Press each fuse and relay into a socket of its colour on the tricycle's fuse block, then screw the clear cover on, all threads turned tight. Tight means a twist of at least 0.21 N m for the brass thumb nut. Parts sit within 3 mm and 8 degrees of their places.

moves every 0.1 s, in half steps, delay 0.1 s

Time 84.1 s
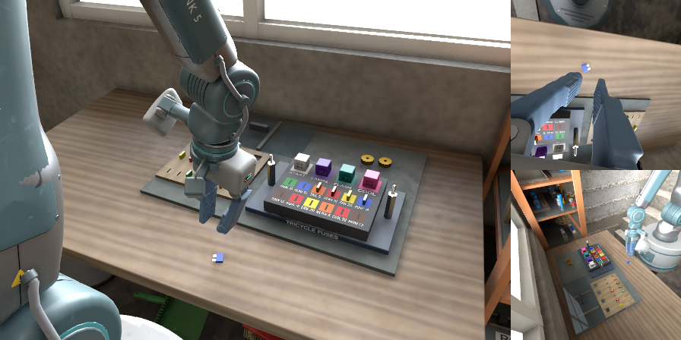C537 R476616376483598509413481545024e465472326

R496554489500442500500
R497548493500444500500
R499542496500448498500
R498538498500466498500
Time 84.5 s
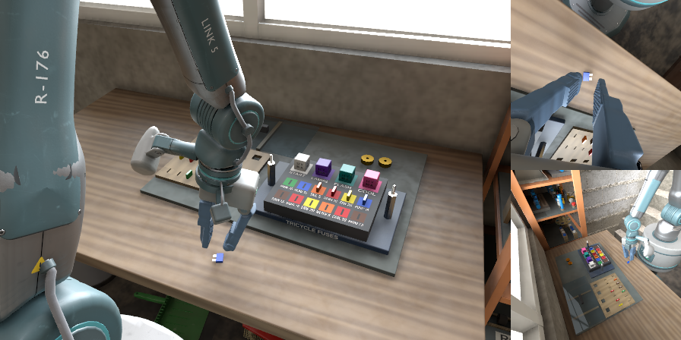C537 R476627375481598502402481508024e470477337

R498536498
R500522498
hold
R500498498
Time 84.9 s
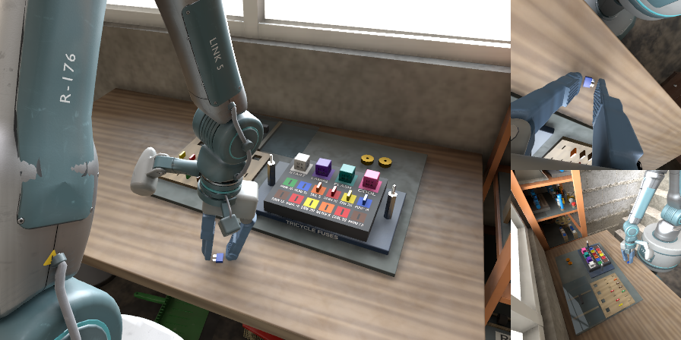C537 R476632375482598501402482502024e472480342

hold
R498500498500500500497
R500504500
R500510500
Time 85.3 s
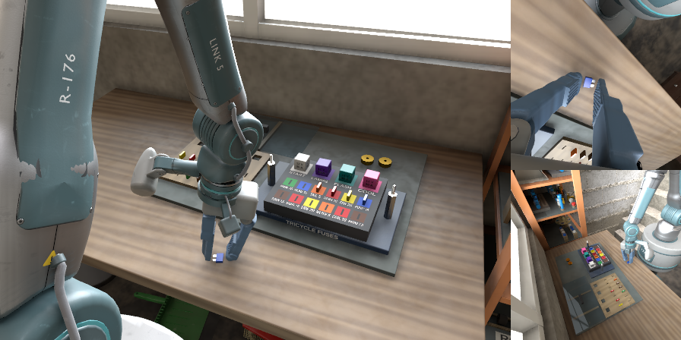C537 R476633375482598501402482502021e473481343

R500512500502502500500
R498510498
R498506498
R498504498
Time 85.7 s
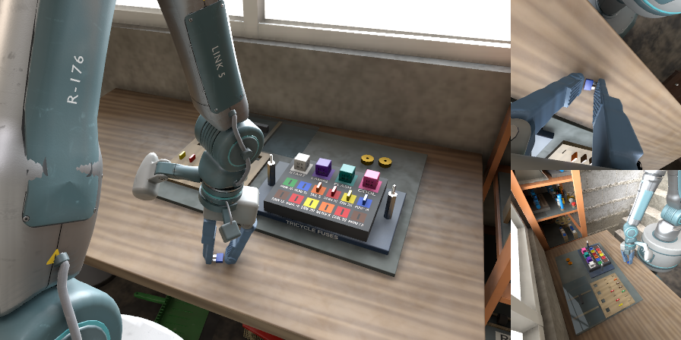C537 R476635375481598502402481503021e474482345

R500500498
R502498498500500502500
R502498498500500510500
R498500500501500516500
